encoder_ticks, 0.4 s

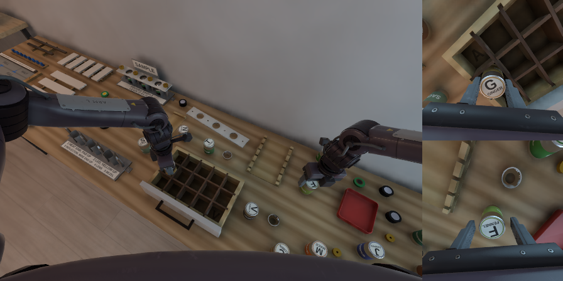R joints 85 64 -123 96 -52 -6 -59, 414 -365 66, 0 0 -100, 0 -100 0, 66. L joints 87 27 -124 86 -55 0 74, 482 157 74, -1 1 -100, -97 -26 0, 45. Torso joints 868. Base. Head 0 55. Camera 129 -2 748, 57 0 -82, 0 -100 0
3016,2774,646,3141,1454,1980,1377,66,3041,2357,639,3025,1421,2046,2895,45,868,0,0,2048,2046,2672

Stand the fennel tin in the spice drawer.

3016,2775,646,3142,1454,1979,1377,37,3040,2357,639,3025,1421,2045,2896,55,868,0,0,2048,2045,2671
